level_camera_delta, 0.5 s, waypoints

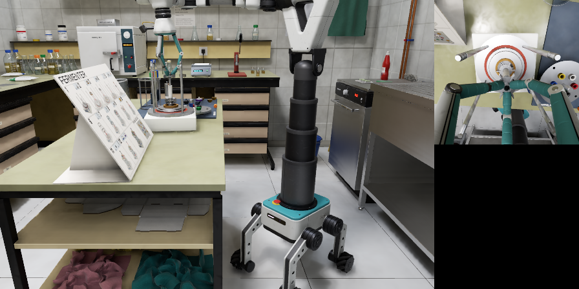R -190 119 1308, 5 100 3, 42 -5 91, 10, tips 0 -11 198, 10 7 198, -9 7 199. Base. Camera 1157, 0 30 95, 100 0 0

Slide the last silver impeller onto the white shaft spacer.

R500526500500500501490t500509497i478492491m522492491 B500500500
